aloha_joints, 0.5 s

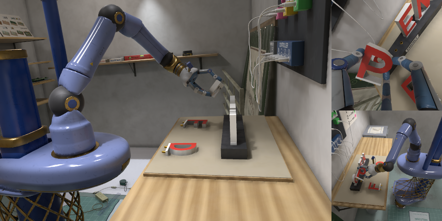R joints -57 33 9 96 -71 63 -77, 473 386 179, 80 -18 -58, -60 -14 -79, 56, tips 0 -62 147, 17 12 147, -23 12 147. Torso joints 528. Base. Camera 645 -701 379, -32 92 -24, 95 31 -9
[-0.996, 0.572, 0.155, 1.673, -1.239, 1.101, -1.342, 0.39, 0.000, -0.062, 0.147, 0.017, 0.012, 0.147, -0.023, 0.012, 0.147, 0.528, 0.000, 0.000, 0.000]

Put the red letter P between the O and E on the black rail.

[-1.044, 0.571, 0.047, 1.933, -1.665, 1.124, -1.515, 0.29, 0.000, -0.054, 0.148, 0.013, 0.006, 0.144, -0.018, 0.007, 0.145, 0.528, 0.000, 0.000, 0.000]
